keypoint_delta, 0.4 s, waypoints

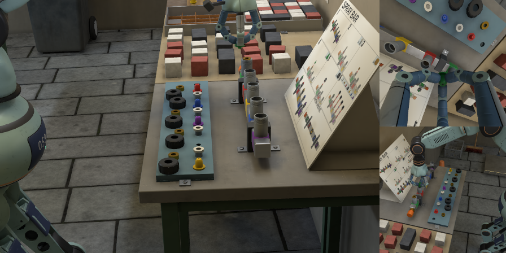R 107 485 1561, 1 100 0, 2 0 100, 11, tips 0 -13 132, 12 6 132, -12 6 132. Base. Camera 647, -2 41 91, 100 4 0

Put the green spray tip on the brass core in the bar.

R520506549503501512501500490t500504497i493497496m507497496 B500500500
